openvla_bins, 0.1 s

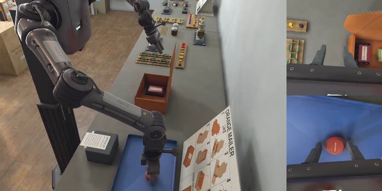R 34 319 937, -1 79 62, 5 62 -78, 62. L 110 -278 1395, 48 75 46, -21 60 -77, 40. Base. Camera 851, 1 -79 -62

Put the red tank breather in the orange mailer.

128 128 128 128 128 128 136 128 128 128 128 128 128 93 128 128 128
